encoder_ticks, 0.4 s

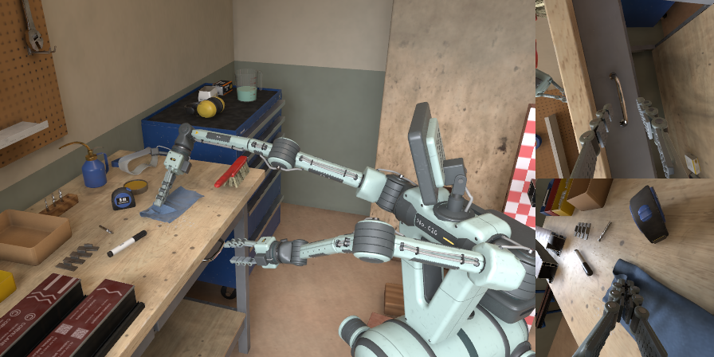R joints 112 36 125 23 82 87 -16, 689 -611 189, 58 36 -73, -41 -65 -64, 2. L joints 108 -23 -126 82 5 -33 -136, 522 -411 64, 50 -80 -33, -24 24 -94, 45. Torso joints 246. Camera 979 731 926, -40 -80 -44, -89 45 0
3328,2457,3465,2314,2982,3038,1862,2,3276,1782,619,2976,2099,1672,497,45,246

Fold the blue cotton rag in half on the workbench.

3327,2455,3466,2319,2983,3036,1858,0,3276,1782,619,2976,2099,1672,497,45,246
